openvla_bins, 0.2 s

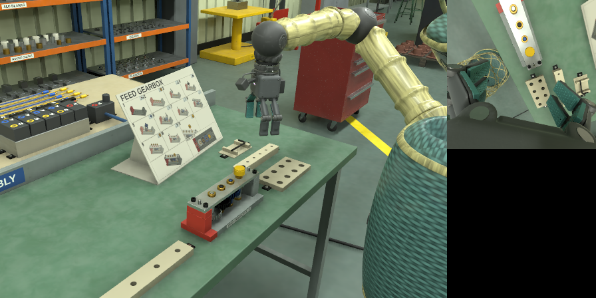R 101 -63 1179, -5 90 44, -24 -44 87, 112. Base. Camera 1527, 4 -90 -44

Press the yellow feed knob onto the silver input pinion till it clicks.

done
